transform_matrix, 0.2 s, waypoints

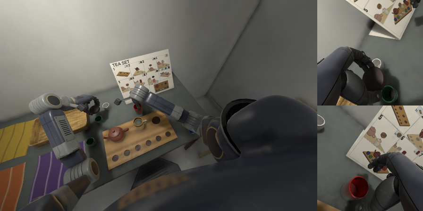R 513 -67 116, 0 0 -100, 100 -1 0, 81, tips 15 -1 124, 24 94 125, 6 94 125, -10 40 66, -22 39 60. L 558 177 143, 0 0 -100, -82 57 0, 48, tips 16 -15 124, 24 -78 125, 7 -78 125, -10 -43 56, -22 -42 51. Base. Head -25 56. Camera 96 -30 675, 50 -23 -83, -42 -91 0
right matrix: 0.008 1.000 -0.002 0.513 1.000 -0.008 -0.003 -0.067 -0.003 -0.002 -1.000 0.116; gripper: 0.081; thumb: 0.015 -0.001 0.124; index: 0.024 0.094 0.125; middle: 0.006 0.094 0.125; ring: -0.010 0.040 0.066; little: -0.022 0.039 0.060
left matrix: -0.574 -0.819 0.005 0.558 -0.819 0.574 0.002 0.177 -0.004 -0.003 -1.000 0.143; gripper: 0.048; thumb: 0.016 -0.015 0.124; index: 0.024 -0.078 0.125; middle: 0.007 -0.078 0.125; ring: -0.010 -0.043 0.056; little: -0.022 -0.042 0.051
base: 0.000 0.000 0.000
head: -0.435 0.981

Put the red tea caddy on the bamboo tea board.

right matrix: 0.009 1.000 0.002 0.513 1.000 -0.009 -0.003 -0.066 -0.003 0.002 -1.000 0.112; middle: 0.006 0.095 0.125; ring: -0.010 0.040 0.065
left matrix: -0.574 -0.819 0.005 0.559 -0.819 0.574 0.002 0.177 -0.004 -0.003 -1.000 0.143; gripper: 0.033; thumb: 0.017 -0.033 0.121; index: 0.023 -0.069 0.124; middle: 0.006 -0.068 0.122; ring: -0.010 -0.044 0.056
